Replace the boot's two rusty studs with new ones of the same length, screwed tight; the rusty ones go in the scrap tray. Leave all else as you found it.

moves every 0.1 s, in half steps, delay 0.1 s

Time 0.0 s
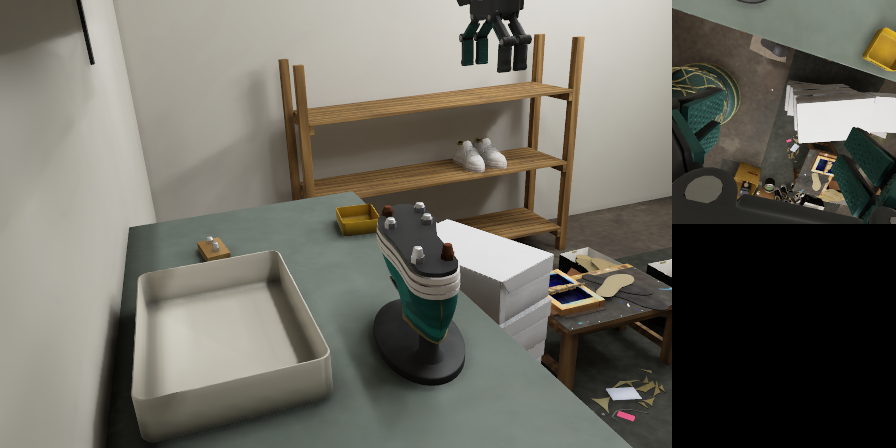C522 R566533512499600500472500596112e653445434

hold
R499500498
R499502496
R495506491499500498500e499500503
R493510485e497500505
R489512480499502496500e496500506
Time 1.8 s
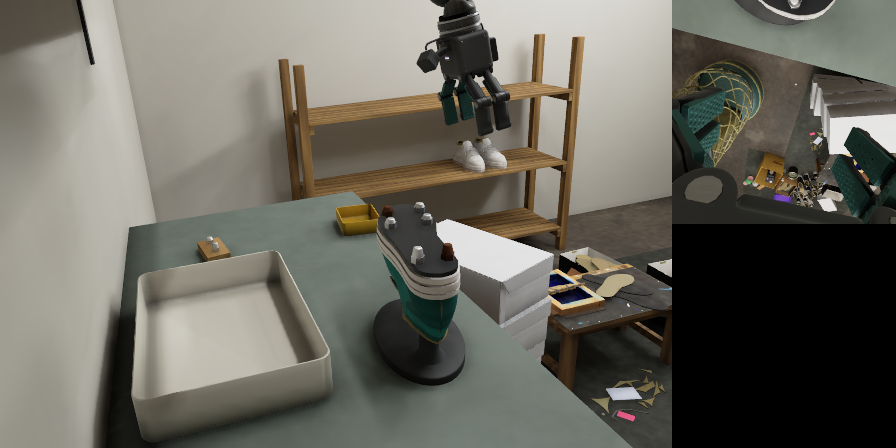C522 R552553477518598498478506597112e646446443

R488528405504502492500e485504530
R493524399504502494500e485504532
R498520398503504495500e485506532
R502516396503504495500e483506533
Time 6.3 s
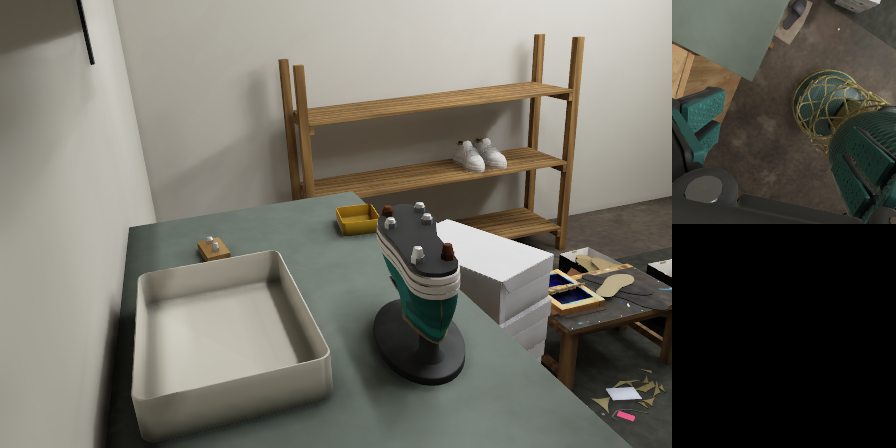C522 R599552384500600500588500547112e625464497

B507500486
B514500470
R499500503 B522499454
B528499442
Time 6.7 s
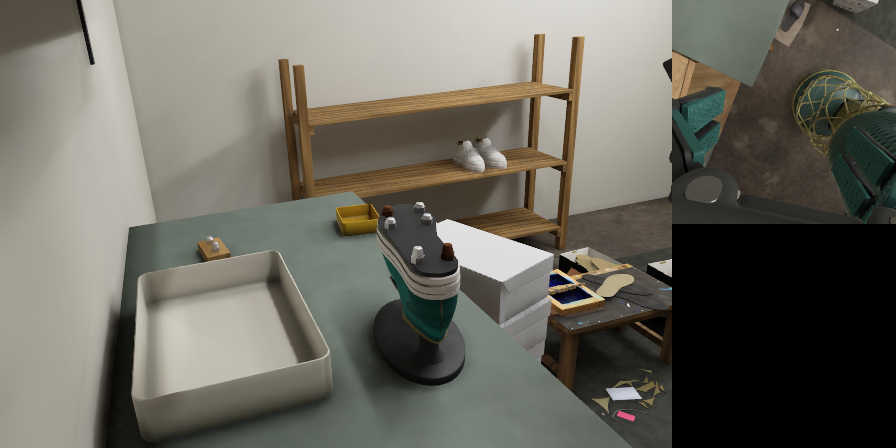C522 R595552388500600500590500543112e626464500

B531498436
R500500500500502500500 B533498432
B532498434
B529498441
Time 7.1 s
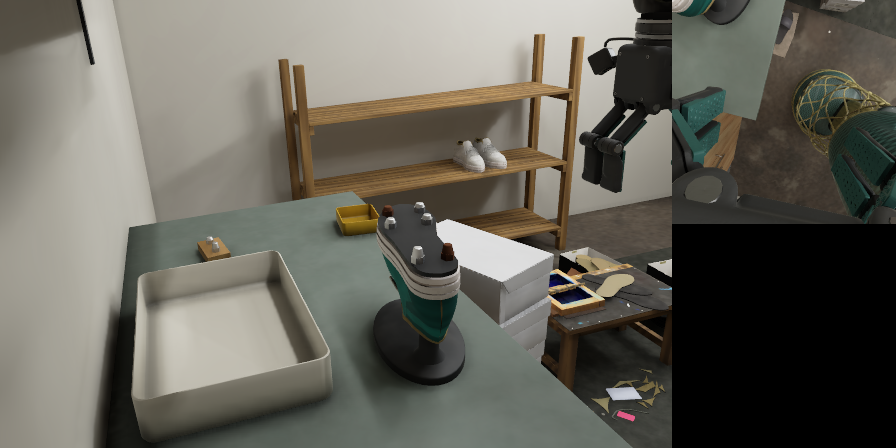C522 R582552408500600500597500525112e635464512

B524499450
B518499465
R500500497 B510500480
B508500494
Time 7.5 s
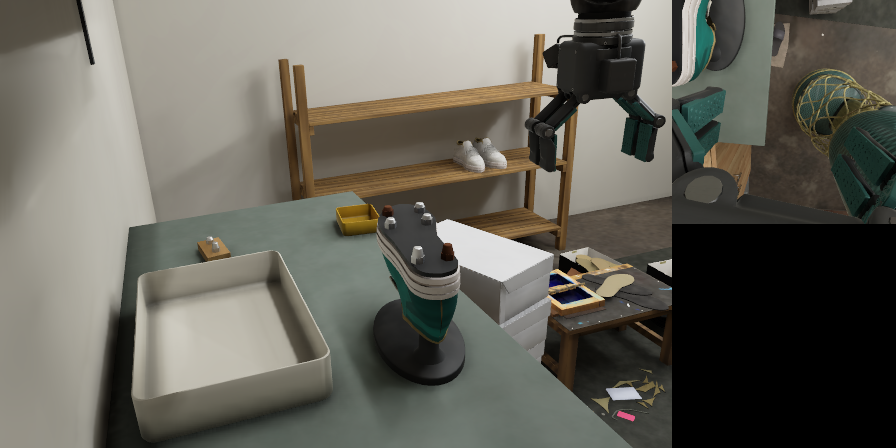C522 R575552425500600500600500509112e642464520

R502498496500498500500 B517500501
B531500504
B543500506
B548500506
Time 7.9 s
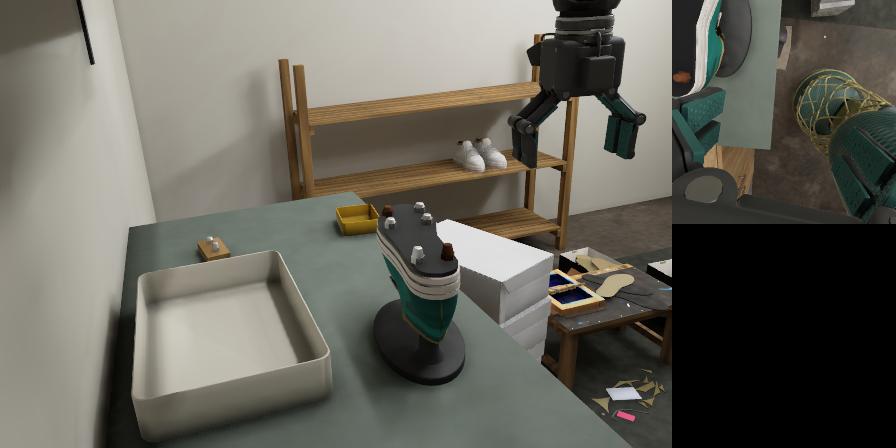C522 R568552427499600500600501510112e635464521

B545500505
R503498497 B535500504
B519500503
hold
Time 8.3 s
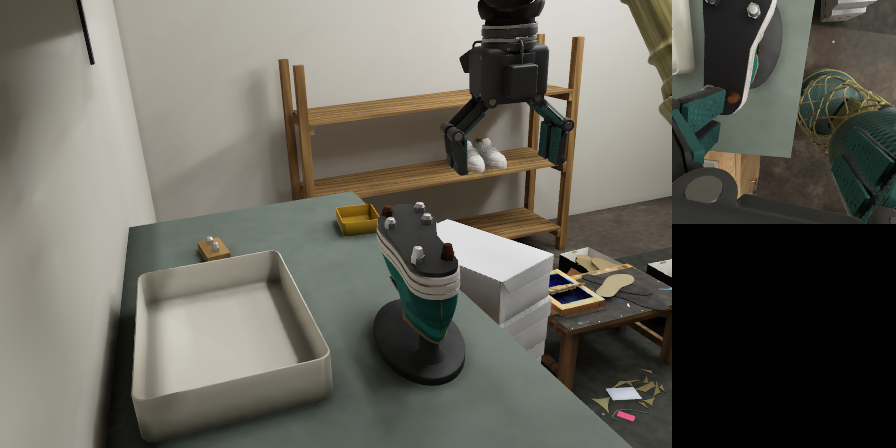C522 R548553427500600500599500511112e615465522

hold
hold
hold
hold
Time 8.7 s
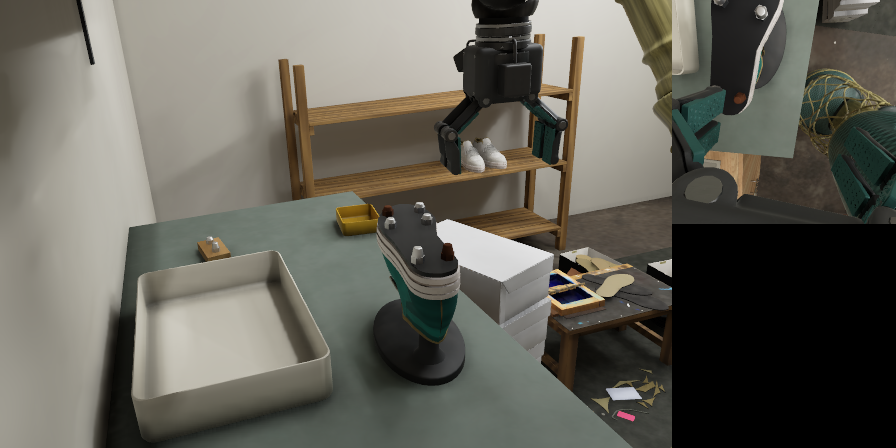C522 R547552426500600500599500511112e613464522

hold
hold
hold
R499502498500500500460
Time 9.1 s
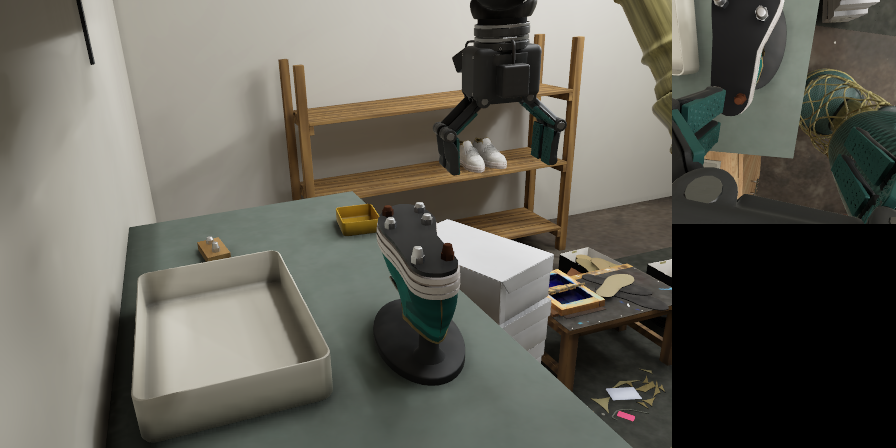C522 R547552427500600500599500511112e613464522

R491508495500500500460e474512506
R477518491500500500460e448524509
R460530486500500500464e442518496
R453538481e448508478
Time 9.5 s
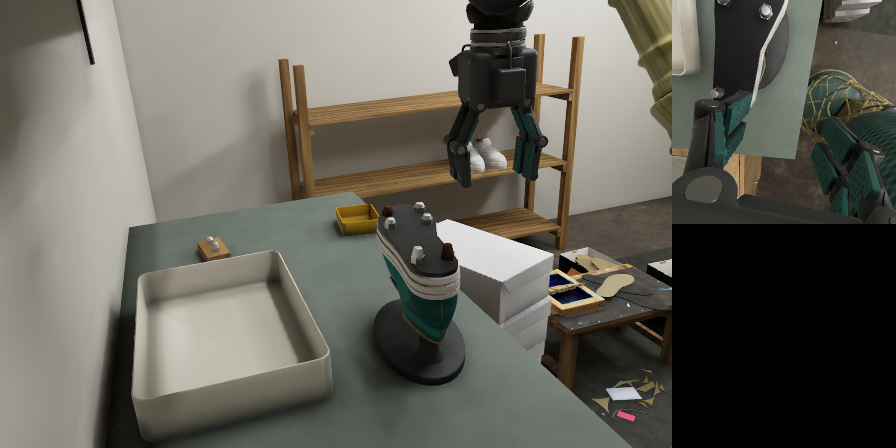C522 R544554426500600500599500511067e607467523

R455538477e449504470
R454538479
R462532485
R474522490
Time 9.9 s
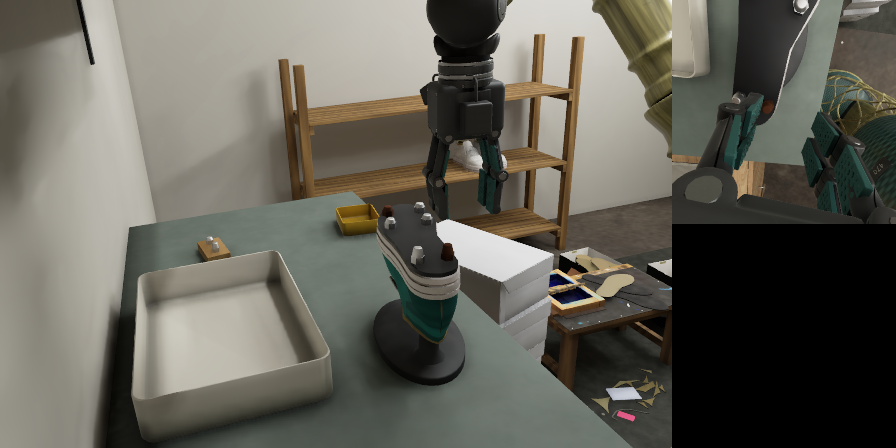C522 R534563422500600500599500511054e596468517

R486510493
hold
hold
hold
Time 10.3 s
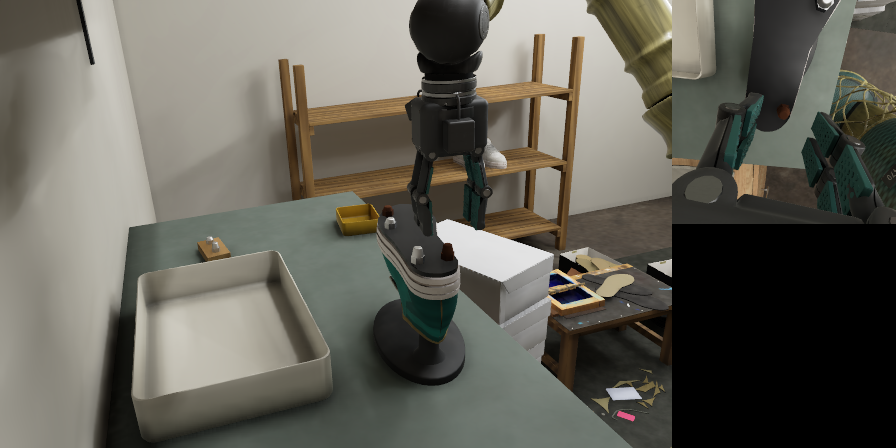C522 R530566420500600500599500511054e592468515

R500508500500500500469
R500516500
R498524501500502500500e489506499
R499528498e486508499
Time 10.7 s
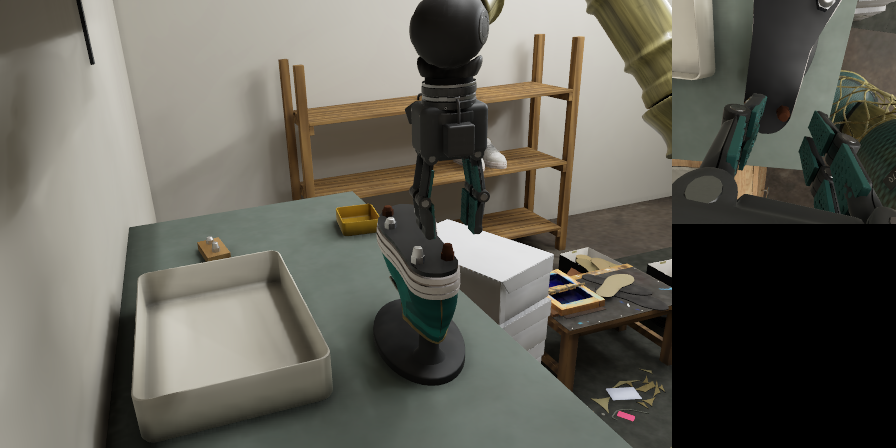C522 R530567421500600500599500511037e592468515

R499528498e487506497
R500526500e490504498
R500522500e492502496
R502516499e493502498
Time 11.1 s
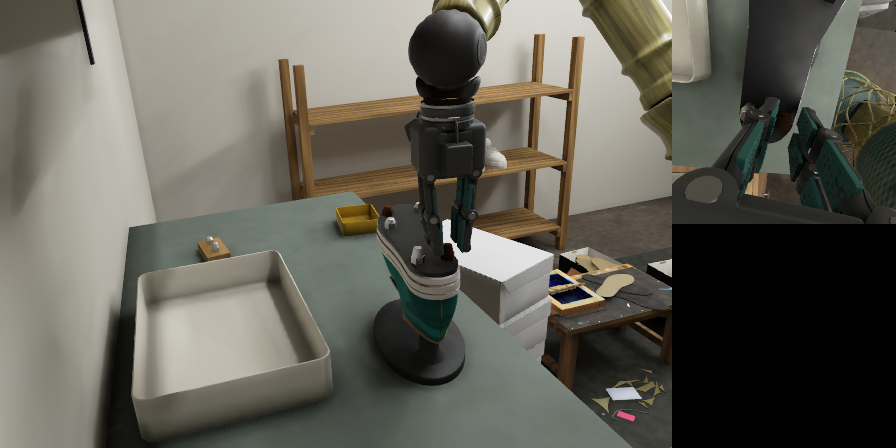C522 R530573421500600500599500510023e589470514

R502512499500502500500
R500508500
R500504500
hold
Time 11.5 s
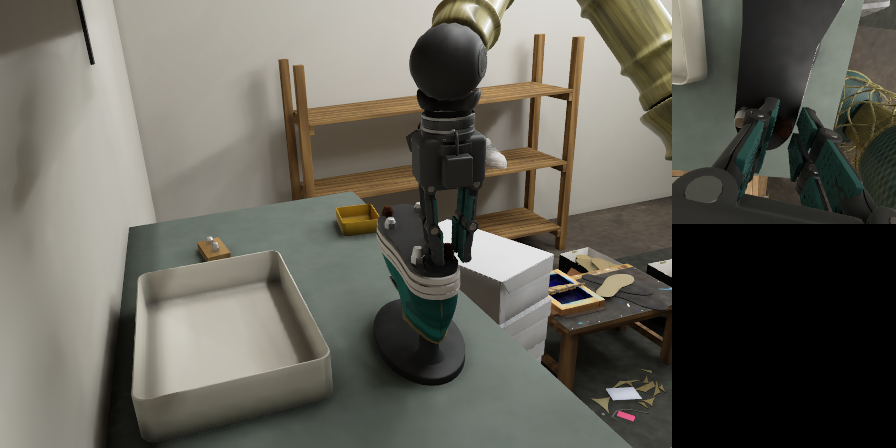C522 R530576421500600500600500509023e588470514

R500500500500500500477
hold
hold
hold
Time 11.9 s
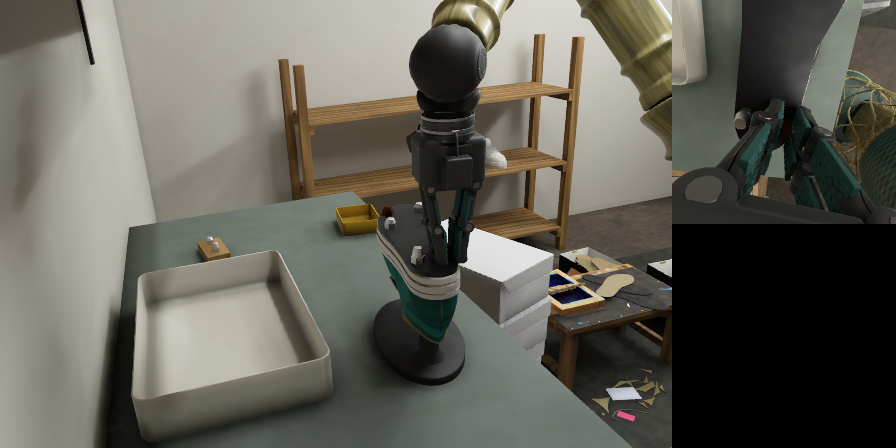C522 R530577421500600500600500509012e588470514

hold
hold
R500498500500478500500
R500498500500452500500e479526525
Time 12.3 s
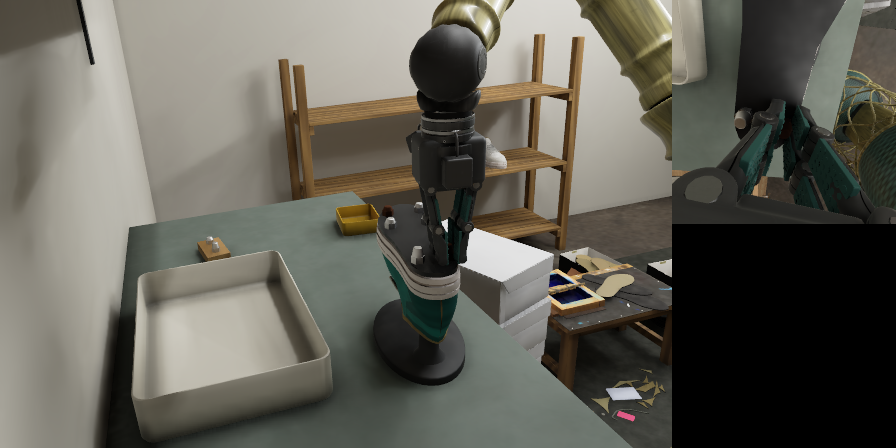C522 R530577421500600500599500511011e588470514

R500498500500420500500e465546539
R500498500499396498500e457560548
R500498500499386498500e456564547
R500498500499384498500e456562541
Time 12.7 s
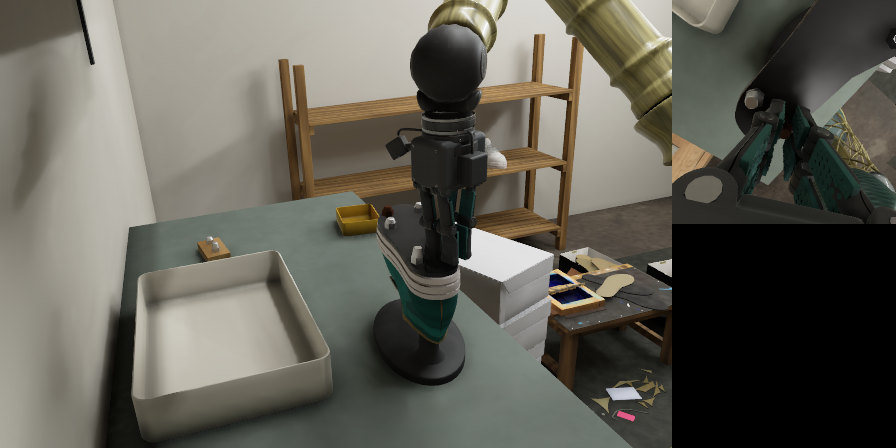C522 R530577421500600500573500569011e581479521

R499498498499386498500e460560536
R499498498499390498500e463558531
R499498498499390498500e465556526
R499498498499390498500e467554522
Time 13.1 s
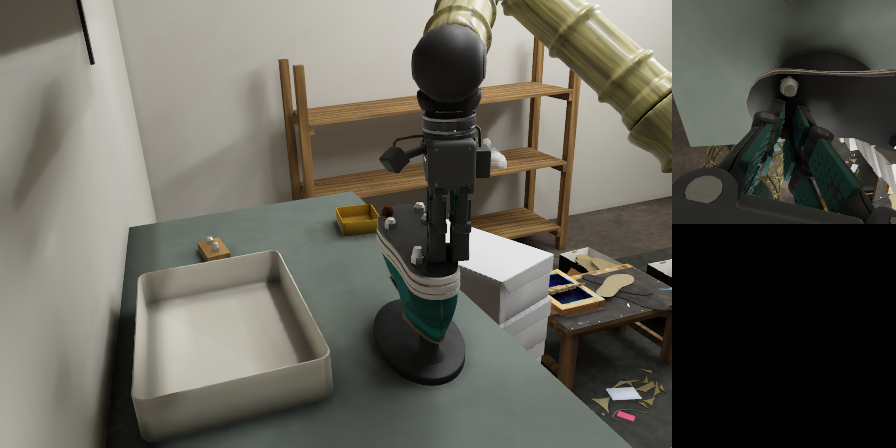C522 R530577421500600500496500600011e573492529

R499498498500390500500e470552520
R499498498500390500500
R499498498500390497500e472548513
R499498498502390499500e469550513
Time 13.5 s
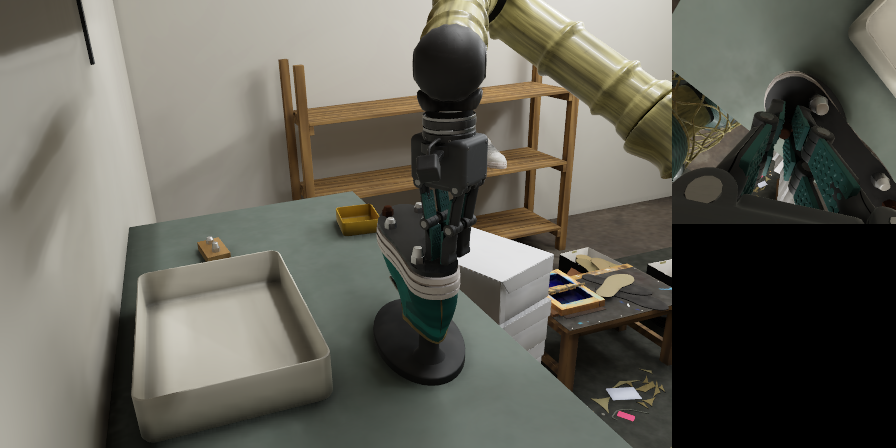C522 R530577421500600500424500565011e567502534

R499498498500390500500
R499498498499392498500e476544509
R499498498502394499500e475544508
R499498498502394499500
